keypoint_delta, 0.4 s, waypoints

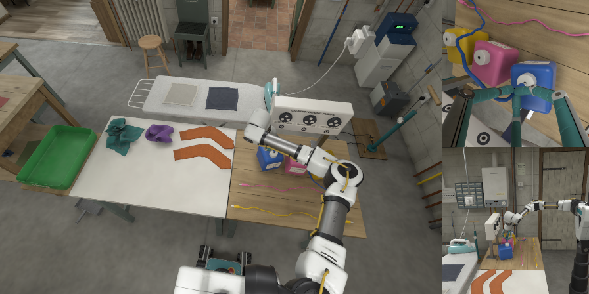R 284 933 582, 44 89 9, -85 38 35, 3, tips 0 -10 200, 4 2 198, -7 6 199. Base. Camera 1147, 0 85 53, 100 0 0

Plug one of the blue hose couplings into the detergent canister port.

R502504500496501502503498499t500505498i499499499m505495498 B500500500
